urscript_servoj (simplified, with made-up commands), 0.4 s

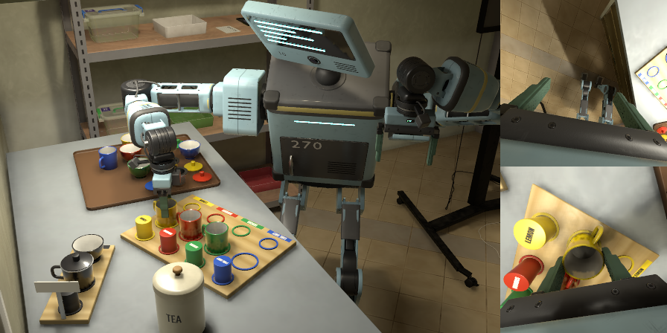R joints -52 88 80 129 87 -87 116, 359 -425 831, 0 0 -100, -98 -20 0, 62. L joints 149 48 -82 119 -60 105 -104, 391 203 1058, 0 0 -100, 0 -100 0, 110. Torso joints 326. Base. Camera 1619 42 1654, -87 -16 -46, -17 98 0
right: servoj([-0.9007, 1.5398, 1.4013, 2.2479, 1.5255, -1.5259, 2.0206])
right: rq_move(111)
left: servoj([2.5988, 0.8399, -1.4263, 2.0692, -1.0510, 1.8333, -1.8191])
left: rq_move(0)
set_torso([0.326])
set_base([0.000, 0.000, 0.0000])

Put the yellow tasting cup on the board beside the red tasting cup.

right: rq_move(86)
set_base([0.000, 0.000, -0.0003])
